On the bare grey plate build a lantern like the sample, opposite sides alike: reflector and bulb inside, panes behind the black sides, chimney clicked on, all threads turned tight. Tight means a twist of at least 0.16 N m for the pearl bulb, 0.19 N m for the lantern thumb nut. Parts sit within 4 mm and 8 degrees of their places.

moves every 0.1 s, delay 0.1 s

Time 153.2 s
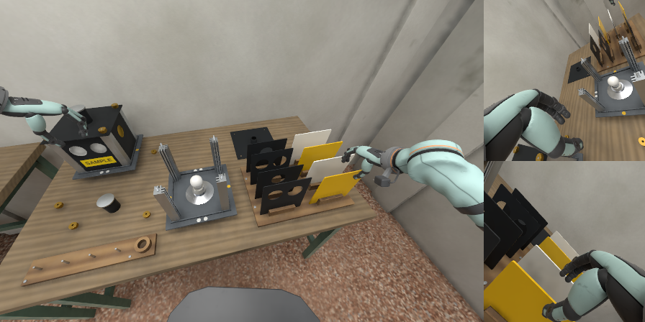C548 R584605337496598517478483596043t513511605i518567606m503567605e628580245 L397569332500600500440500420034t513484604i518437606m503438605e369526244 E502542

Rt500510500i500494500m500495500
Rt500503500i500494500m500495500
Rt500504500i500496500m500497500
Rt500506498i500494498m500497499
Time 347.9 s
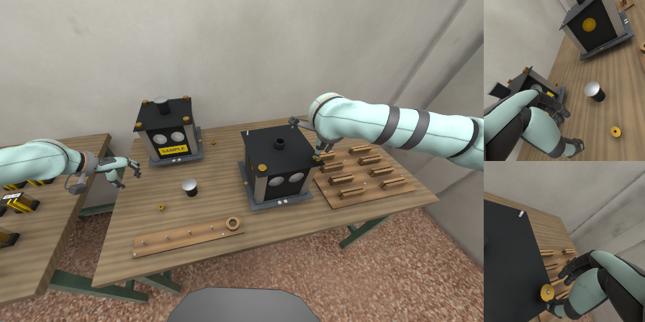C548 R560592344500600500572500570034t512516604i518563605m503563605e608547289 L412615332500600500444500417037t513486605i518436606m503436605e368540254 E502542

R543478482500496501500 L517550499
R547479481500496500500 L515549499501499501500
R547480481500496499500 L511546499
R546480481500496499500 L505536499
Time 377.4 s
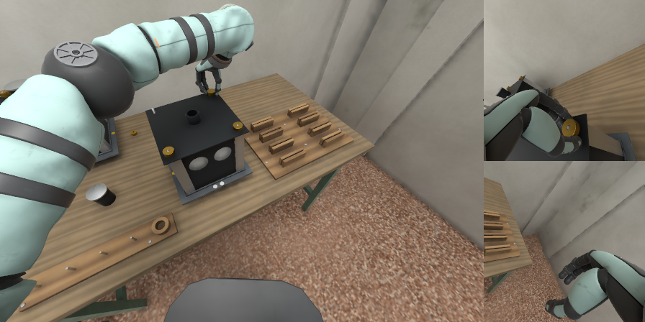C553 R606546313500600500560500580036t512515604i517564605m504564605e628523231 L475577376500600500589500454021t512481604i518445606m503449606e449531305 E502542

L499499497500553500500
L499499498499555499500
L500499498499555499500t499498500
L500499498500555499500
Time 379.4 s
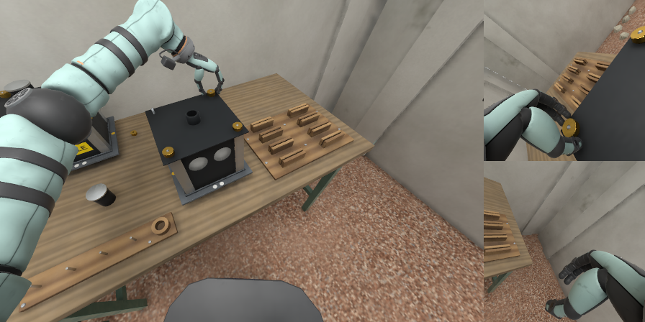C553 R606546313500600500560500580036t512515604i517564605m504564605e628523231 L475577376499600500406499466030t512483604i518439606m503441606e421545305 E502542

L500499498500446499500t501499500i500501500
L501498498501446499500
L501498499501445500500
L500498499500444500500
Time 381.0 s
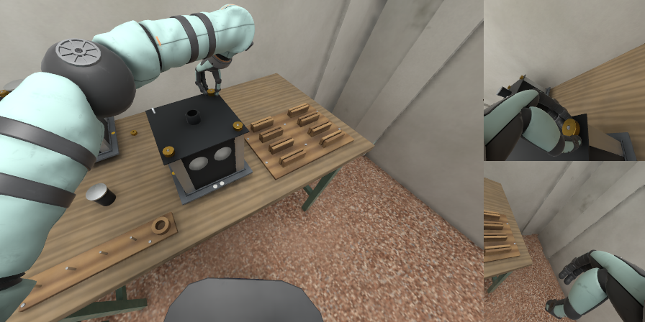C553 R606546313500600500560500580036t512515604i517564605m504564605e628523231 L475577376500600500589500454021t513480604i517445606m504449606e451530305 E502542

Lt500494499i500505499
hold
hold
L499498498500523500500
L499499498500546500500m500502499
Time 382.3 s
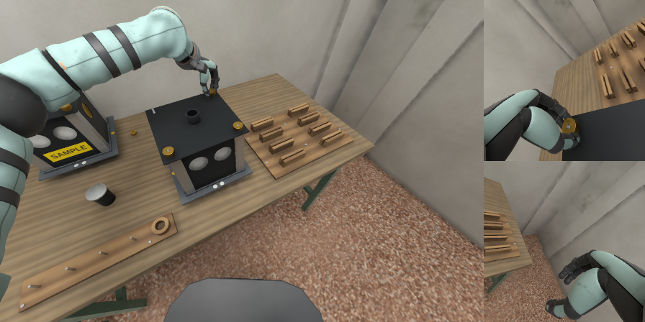C553 R607546313500600500560500580036t512515604i517564605m504564605e629522231 L475577376499600500444500417018t513476604i517445606m503448606e414538301 E502542

L500499498499552499500
L500499498499549499500
L500499497500535499500t500499500i500502500m500501500
L500498496500515500500t500500501i500499500m500499500
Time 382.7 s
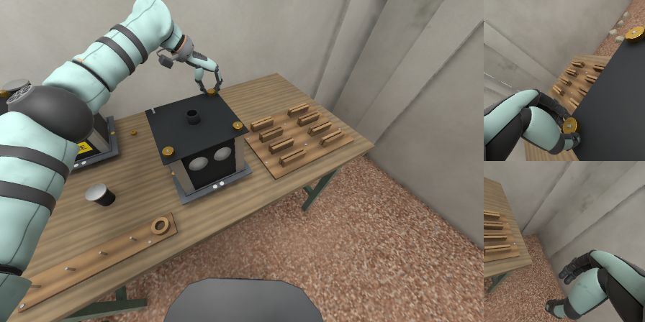C553 R606546313500600500560500580036t512515604i517564605m504564605e628522231 L475577376500600500404500471018t513477604i517444606m503449605e425545305 E502542

Lt500501500m500498500
Lt500501500i500498500m500497500
Lt500502500i500498500m500497500
L499499497500499500500t500504500i500496500m500496500
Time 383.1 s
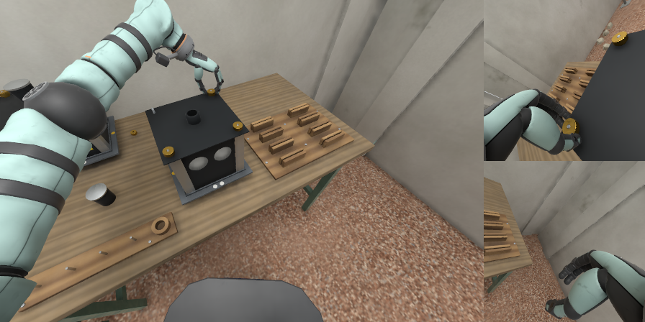C553 R606546313500600500560500580036t512515604i517564605m504564605e628523231 L475577376500600500401500484022t513478605i517442606m503446606e431544306 E502542

L499499498500485500500m500491500
L499499498500466500500m500493500
L498499497500454500500i500499499m500496499e459493489
L498499497500448499500i500500499m500500499
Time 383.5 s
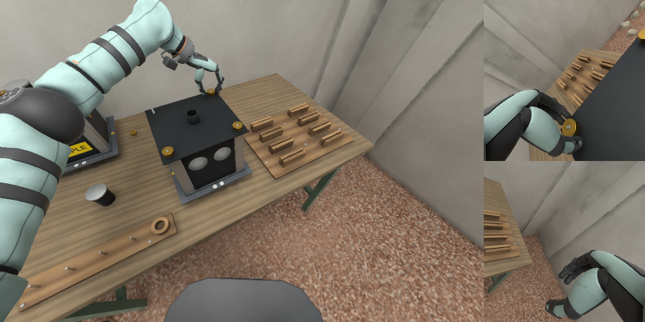C553 R606546313500600500560500580036t512515604i517564605m504564605e628523231 L475577376499600500412499452031t513482605i517439606m503439606e421545305 E502542

L499499498501446499500
L501499499501445499500
L501498499500445500500
L500498499500445500500
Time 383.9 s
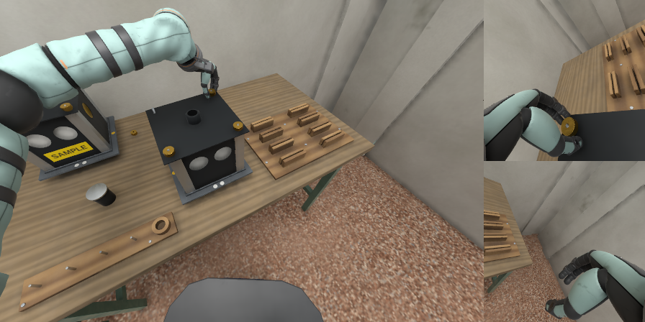C553 R607546313500600500560500580036t512515604i517564605m504564605e628523231 L475577376500600500475500403030t513482605i517439605m503439605e414536302 E502542

L499498499500444500500
L499498499500444500500e553485508
L499498499500444501500t500495500i500504500m500504500
L499497499500445501500
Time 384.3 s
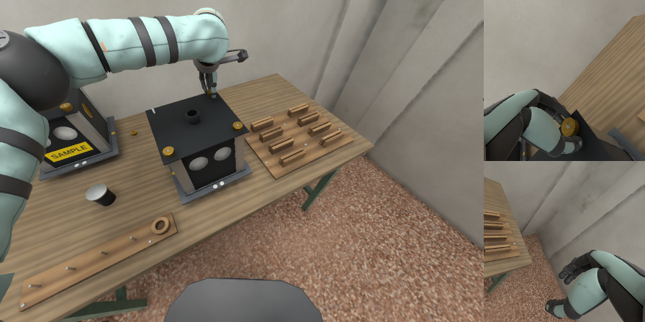C553 R607546313500600500560500580036t512515604i517564605m504564605e628523231 L475577376501600500555499416030t513482605i517439605m503439605e430527304 E502542

L500497498500455501500i500504500m500504500
L500498497500477501500t499500500i500504500m500504500
Lt500501500i500504500m500504500
L498499498500499500500i500504500m500504500
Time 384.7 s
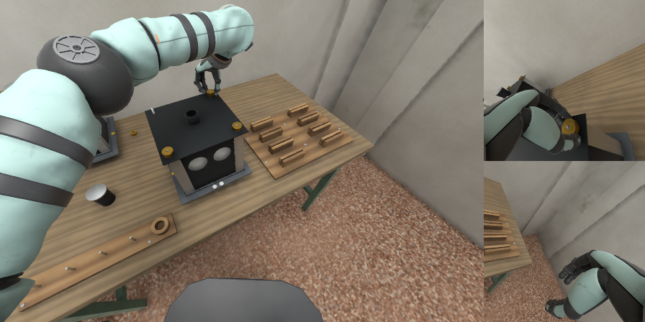C553 R606546313500600500560500580036t512515604i517564605m504564605e628523231 L475577376500600500589500454022t513478605i517444605m503444605e450529304 E502542

Li500499500m500504500
Lm500504500
L500499498500511500500m500504500
L499499498500533500500t500498500i500501500m501500500
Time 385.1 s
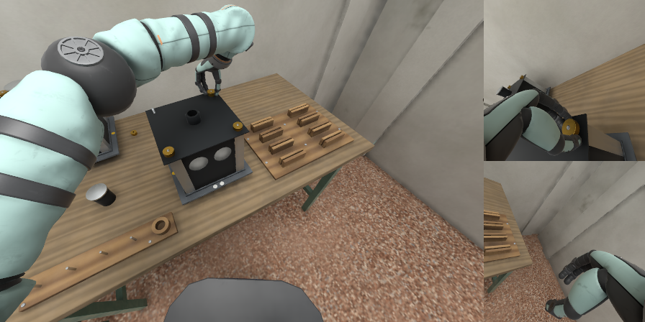C553 R606546313500600500560500580036t512515604i517564605m504564605e628523231 L475577376500600500588500453021t513479605i517444605m503448605e452530304 E502542

L498498498500549499500t500494499i500504499m501501499
L499498498500554499500
L500499499500555499500t500495499i500504499m500502499
L500499499500555499500t500497499e456517494
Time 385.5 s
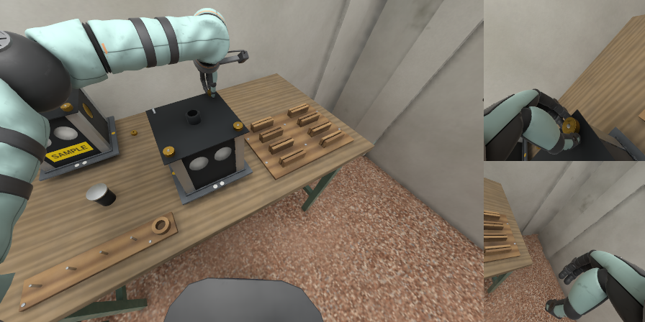C553 R606546313500600500560500580036t512515604i517564605m504564605e629523231 L475577376500600500535500407018t513476604i517444605m504448605e430528304 E502542

L500498498500555500500
L500498498500556500500
L500498498499556499500
L500498498500555499500
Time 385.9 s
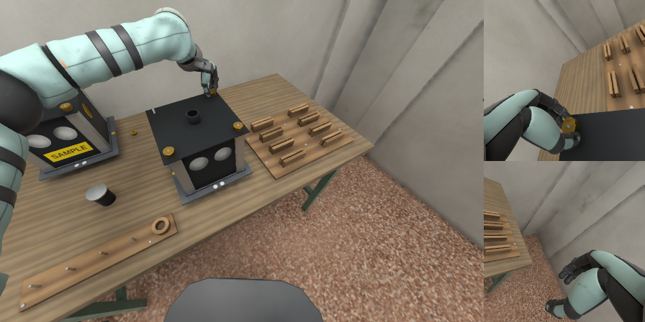C553 R607546313500600500560500580036t512515604i517564605m504564605e629523231 L475577376499600500455499411018t514476604i518443605m503449605e415536301 E502542

L501498498500554499500t498498500
L501498498500551500500i500505499
L501499497500545500500t499499500i500504499
L501499496501527500500t500499500i500501500m500499500
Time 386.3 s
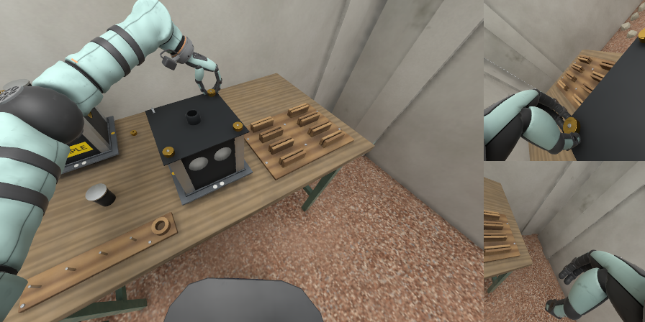C553 R606546313500600500560500580036t512515604i517564605m504564605e628523231 L475577377500600500405500468018t513477604i518444605m503449605e422544304 E502542

Li500499500
L498498496500502501500t501500499i500497500m500498500
L498498497t501501499i500496500m500498500
Lt501502500i500496500m500498500
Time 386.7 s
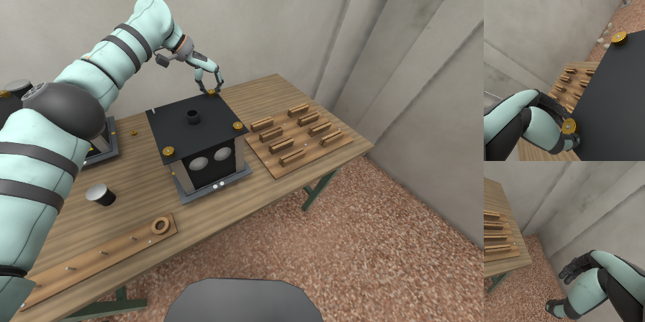C553 R606546313500600500560500580036t512515604i517564605m504564605e628523231 L475577376501600500401501484020t512477604i518443605m503447605e431544306 E502542

L499499498500495500500t501504500m500497500
L499499498500477501500t500502500
L498499498500460501500t499499500i500502500m500501500e457497490
L498499497501451499500t499496500i500505500m500505500
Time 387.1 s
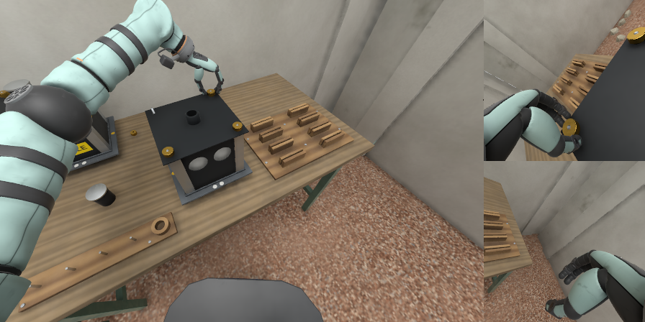C553 R606546313500600500560500580036t512515604i517564605m504564605e628523231 L475577376499600500408499462026t513480604i518439605m503444605e424545305 E502542

L499499497501448499500i500505500
L500499498500465499500t500496500i500505500m500505500
L500499499500486499500i500501500m501500500
Lt500501500i500501499m501502499
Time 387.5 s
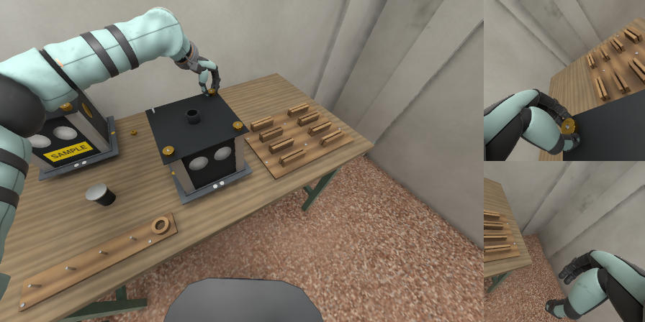C553 R606546313500600500560500580036t512515604i517564605m504564605e628523231 L475577376500600500445500417019t512477604i518444606m503446606e413538302 E502542

Lt501496499i500503499m501503499
Lm500503499
L499498499500501500500
L499498498500518500500t501497500i500502500
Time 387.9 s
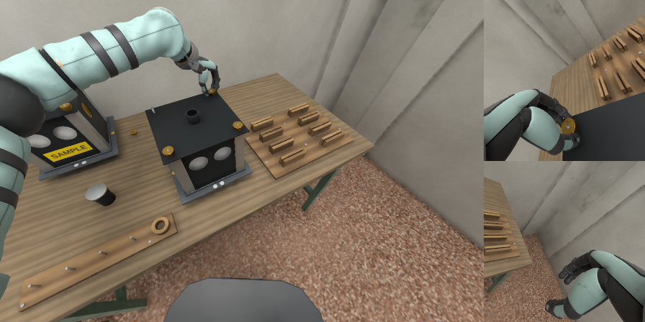C553 R606546313500600500560500580036t512515604i517564605m504564605e628523231 L475577376500600500446500416019t513477604i518445605m504447606e413537301 E502542

L499498498500540500500
L499498499500550500500
L499499499500550500500i500504499
L500499497501538500500t499498499
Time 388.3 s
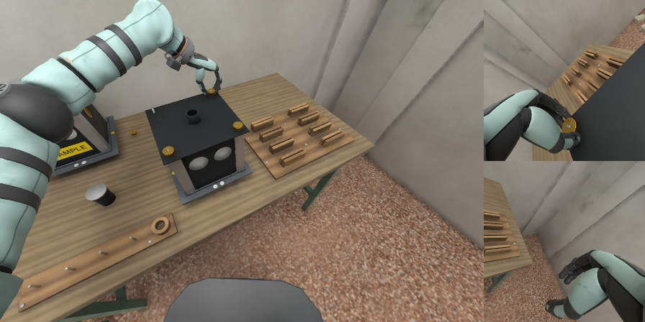C553 R607545313500600500560500580036t512515604i517564605m504564605e629523231 L475577376500600499413499451018t514476604i518443606m503448605e419543304 E502542

L501499496501518499500t498496499i500506499
L499498496500505500500m500502500
L498498497i500503500
hold
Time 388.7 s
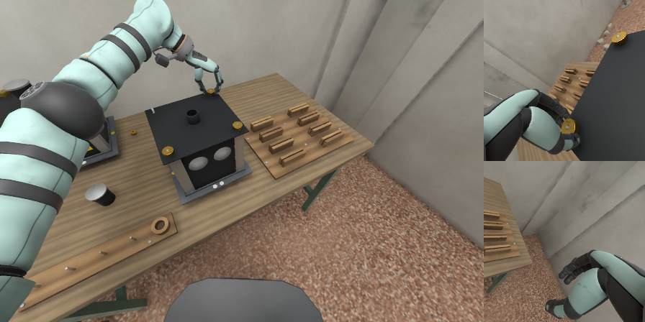C553 R606546313500600500560500580036t512515604i517564605m504564605e628522231 L475577376501600500401501484018t513477604i518446606m503447606e430544306 E502542

hold
L499498498t500497499i500501499m500501499
Lt500499500i500500499m500499500
Lt500501500i500499500
L499497498t500502500i500498500m500498500
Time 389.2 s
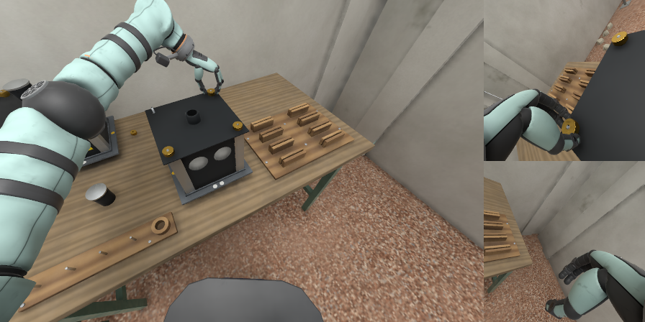C553 R606546313500600500560500580036t512515604i517564605m504564605e628523231 L475577376500600500401500484019t513478604i518445605m503447606e431544306 E502542

L499496498t500502500i500497500m500497500
L499493497t500503500i500497500m500497500
L499485497t500508500i500492500m500490500
L498478498500499500500t500506500i500494500
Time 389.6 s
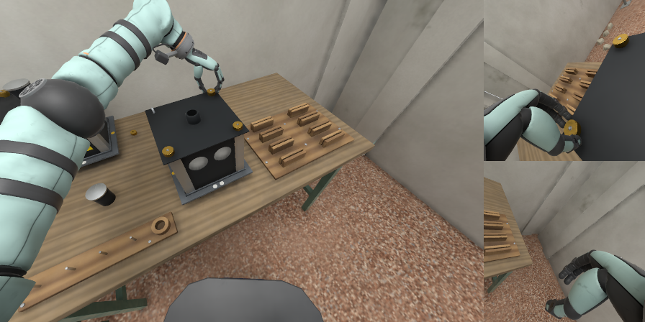C553 R606546313500600500560500580036t512515604i517564605m504564605e628523231 L475575376500600500401500484025t512480604i518442605m503444606e431543306 E502542

L493478499500496500500t500504500m501494499
L486485499500491500500t501500500i499500500m501499500
L474499501499483499500t500501500i499499500m500499500
L462513504498475499500m500499500e458508490
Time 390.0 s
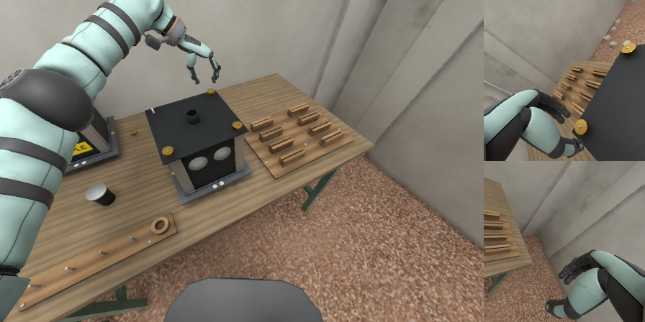C553 R606546313500600500560500580036t512515604i517564605m504564605e628523231 L473568377500600500403500477036t512485604i518436605m503436605e429539306 E502542

L456521505497471499500i500499500e457508486
L456522504498469498500
L456522504498469498500
L456521505498469498500
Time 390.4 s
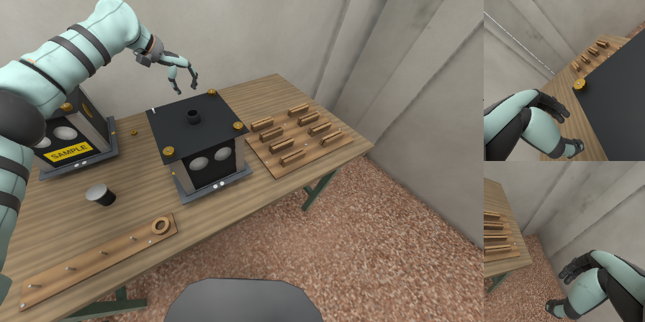C553 R607546313500600500560500580036t512515604i517564605m504564605e629523231 L453577379503600496424500435038t513486605i517436605m503436605e410543300 E502542

L456521505498469498500
L456521505499470497500
L456521505500470497500
L455522504499469498500
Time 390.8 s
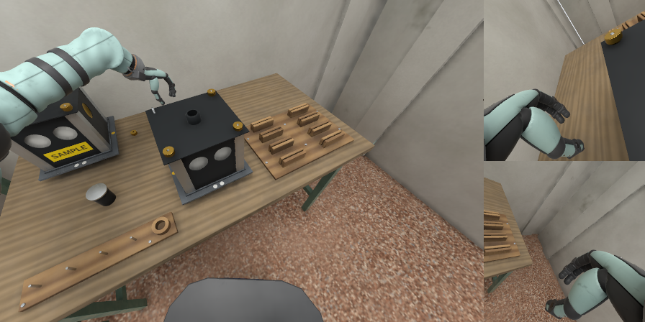C553 R607546313500600500560500580036t512515604i517564605m504564605e628523231 L434587383509600497462500407038t513486605i518436605m503436605e398545294 E502542

L456521504499469498500
L457521504500469498500e494501495
L457521505501469498500e498502499
L456521505501469498500e501505501
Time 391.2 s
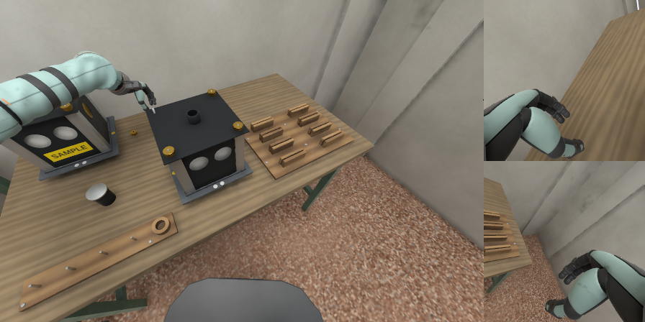C553 R607546313500600500560500580036t512515604i517564605m504564605e629523231 L418596385513599500502500400038t513486605i518436605m503436605e392546290 E502542

L457521504501469497500
L457521504501469498500
L457522504502469498500
L459523504502470498500
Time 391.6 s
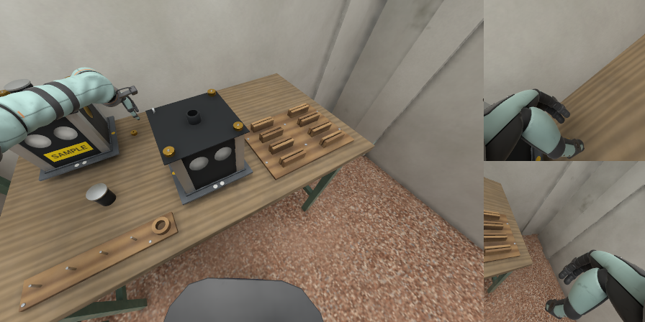C553 R607546313500600500560500580036t512515604i517564605m504564605e629523231 L396608388515598509552500415038t513486605i518436605m503436605e393549290 E502542

L465528504501474499500
L473533503501480500500
L485530500501488500500
L495522498
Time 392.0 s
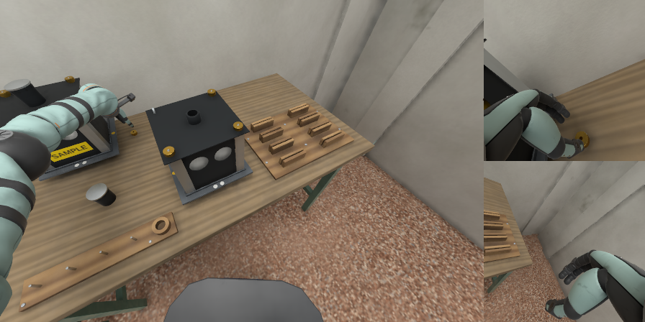C553 R607546313500600500560500580036t512515604i517564605m504564605e629523231 L382621390513598516578499438038t513486605i518436605m503436605e401558296 E502542

L500511498500498501500
L501502498
hold
hold
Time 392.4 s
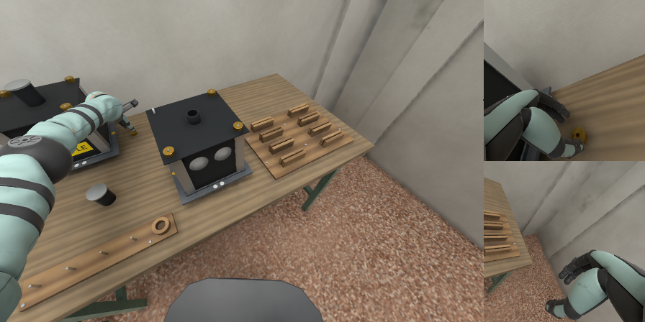C553 R607546313500600500560500580036t512515604i517564605m504564605e629523231 L381626390512598516580500440038t513486605i518436605m503436605e407563298 E502542

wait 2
L502498498
hold
L502497498
hold
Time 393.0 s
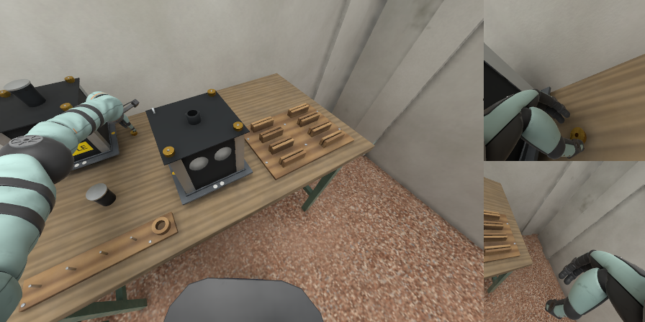C553 R607546313500600500560500580036t512515604i517564605m504564605e629523231 L381626391512598516580500440038t513486605i518436605m503436605e407563298 E502542

hold
hold
L500489497505496497500
L500482496509491494500
L500487495509489494500
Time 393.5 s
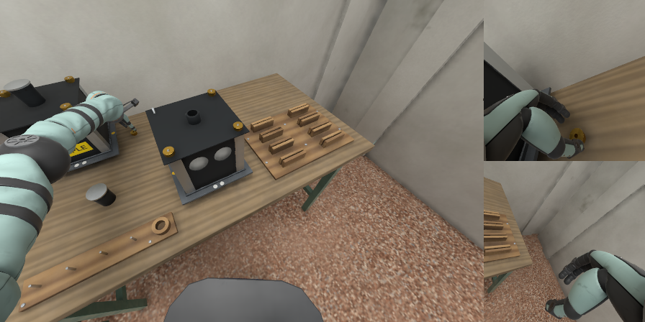C553 R607546313500600500560500580036t512515604i517564605m504564605e628523231 L381624391513597519582500442038t513486605i518436605m503436605e404562296 E502542

L500498496508490495500
L500508498506494497500e501503500
L500513498503498498500
L500508498501499499500
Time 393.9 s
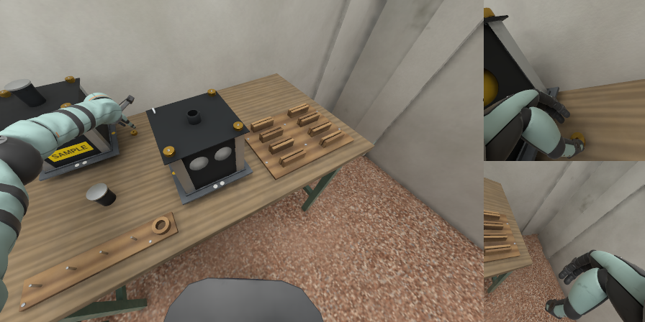C553 R607546313500600500560500580036t512515604i517564605m504564605e629523232 L382623391517593533589500454038t513486605i518436605m503436605e399559294 E502542

hold
hold
hold
L500506499
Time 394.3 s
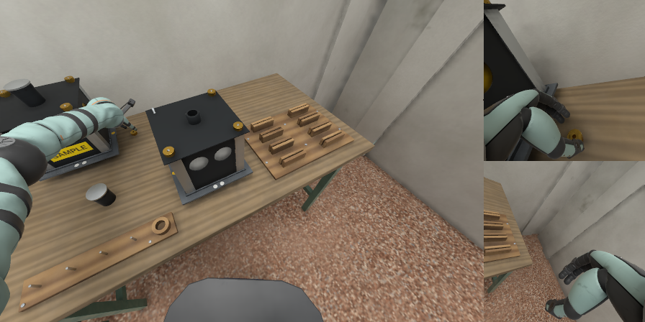C553 R607546313500600500560500580036t512515604i517564605m504564605e629523231 L381625390517593534589500455038t513486605i518436605m503436605e399560294 E502542

L500514499
L500515498
L501511498t500497500i500503500m500503500
L500505498t500495500i500505500m500505500
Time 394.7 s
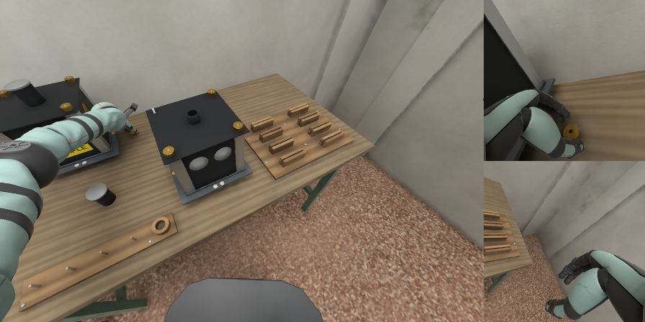C553 R607546313500600500560500580036t512515604i517564605m504564605e629523231 L381630390517593534589500455038t513486605i518436605m503436605e402564295 E502542

L500501498t500495500i500506500m500505500
Lt500495500i500506500m500505500
L501499498t500496500i500506500m500505500
Lt500496500i500506500m500505500
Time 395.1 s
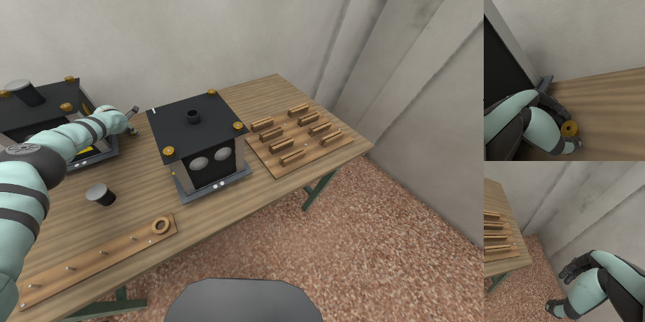C553 R607546313500600500560500580036t512515604i517564605m504564605e629523231 L381632391517593534589500455027t513481605i517442606m503441605e403566295 E502542

Lt500496500i500506500m500505500
Lt500495500m500505500
Lt500500499i500500499m500505500
Lt500495499i500504499m500501500
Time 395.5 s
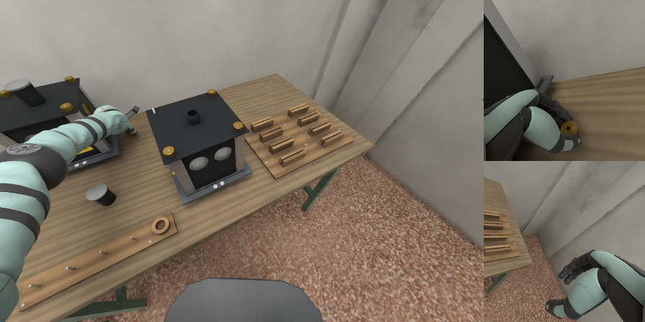C553 R607546313500600500560500580036t512515604i517564605m504564605e629523231 L381632391517593534589500455020t513478605i518447606m504446606e403566295 E502542

L500499498t501488496i500509497m500502498
Lt502481494i499513496m500504497
L500496498t502481494m500505498
L500484498
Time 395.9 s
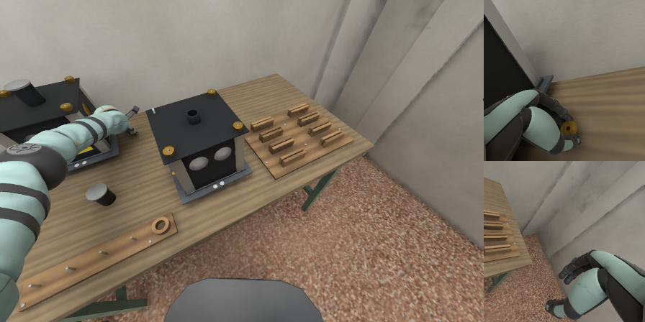C553 R607546313500600500560500580036t512515604i517564605m504564605e629523231 L381632391517593534589500455018t513477604i518448605m504446605e403566295 E502542

L500469498500500500500i500511496m500506498
L501455497t502484495
L501446497
L500442498e489469495
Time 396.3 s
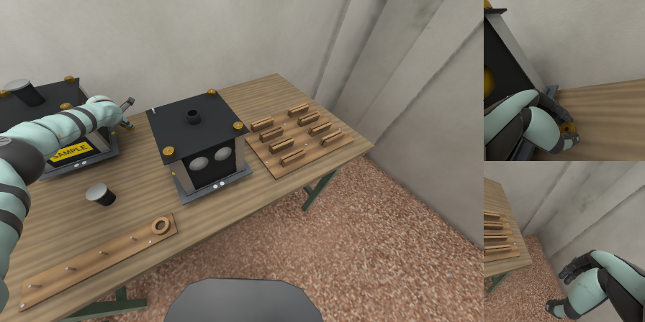C553 R607546313500600500560500580036t512515604i517564605m504564605e629523231 L381624390517593534589500455015t513476604i518449605m503446605e398558293 E502542

L500442499e494470497
L501443499e497473497
L500443499
L500442499
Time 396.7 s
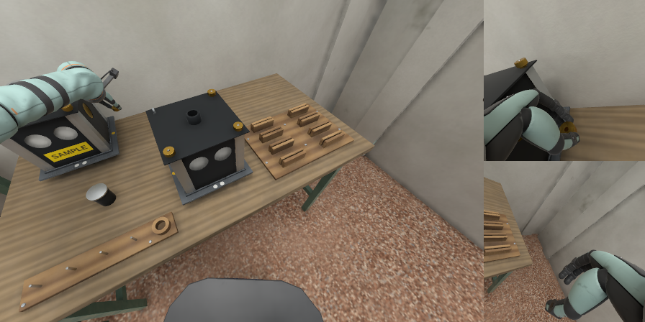C553 R607546313500600500560500580036t512515604i517564605m504564605e629523231 L381597390517593534589500455015t513476604i518449605m503446605e393545290 E502542

L501443498
L505447496
L512454493
L525469486
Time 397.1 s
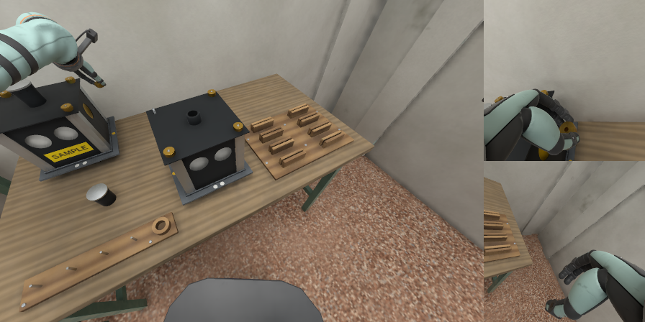C553 R607546313500600500560500580036t512515604i517564605m504564605e629523231 L382573390517593534589500455015t513476604i518449605m503446605e393535289 E502542

L537484479e492485489
L544493476e493487491
L545498476e498490494
L536500480
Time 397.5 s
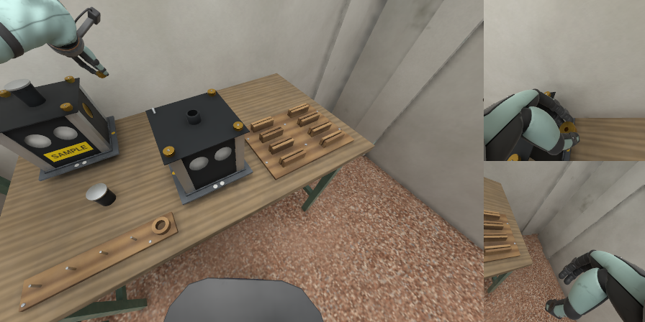C553 R607546313500600500560500580036t512515604i517564605m504564605e629523231 L394564384517593534589501455015t513476604i518449605m503446605e389528284 E502542

L524500486
L512500493
Lt501487497i499509497
Lt501490498i499507498m501505498
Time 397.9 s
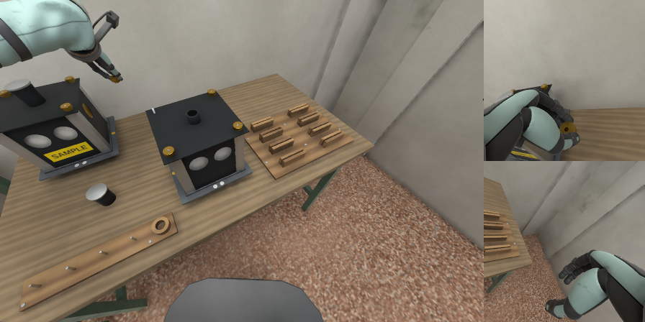C553 R607546313500600500560500580036t512515604i517564605m504564605e628523231 L408564377517593534589501455015t513476604i518449605m503446605e389526283 E502542

hold
Lt501489497
hold
hold
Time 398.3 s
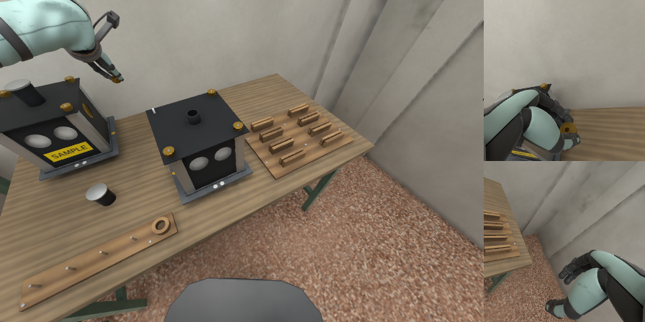C553 R607546313500600500560500580036t512515604i517564605m504564605e629523231 L408564377517593534589500455016t512477604i518449605m504446605e389526283 E502542

L499499499
hold
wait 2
L500490499
L500482499
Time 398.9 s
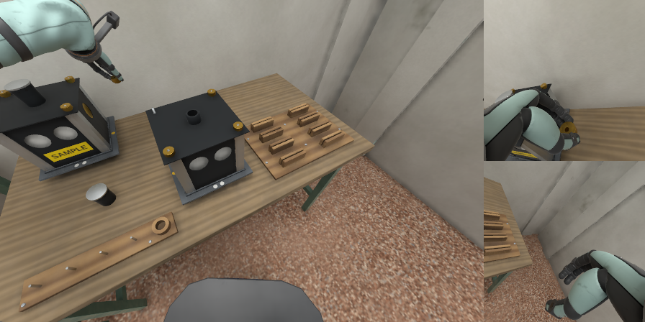C553 R607546313500600500560500580036t512515604i517564605m504564605e629523231 L408564377517593533589500455016t512476604i518449605m504446605e389526283 E502542

L500480498
L500484498
L500490499
hold
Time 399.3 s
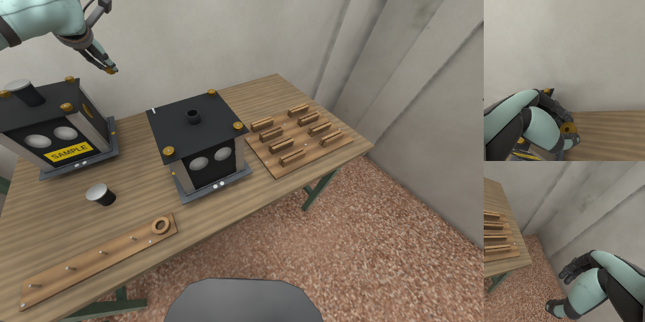C553 R607546313500600500560500580036t512515604i517564605m504564605e629523231 L408557377517593534589500455016t512476604i518449605m504446605e390524283 E502542

Lt502487496
Lt502486496i499509497
Lt502483495i499510496m500506498
B502498507
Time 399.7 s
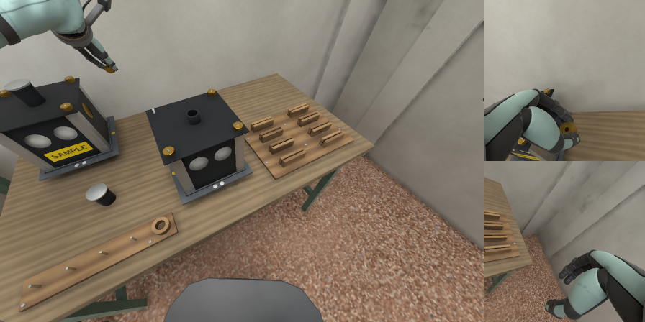C553 R607546313500600500560500580036t512515604i517564605m504564605e629523231 L408557377517593534589500455016t513476604i517449605m504446605e390524283 E502542

Lm500506497 B506494520
B510490535
B513487548
B515485558
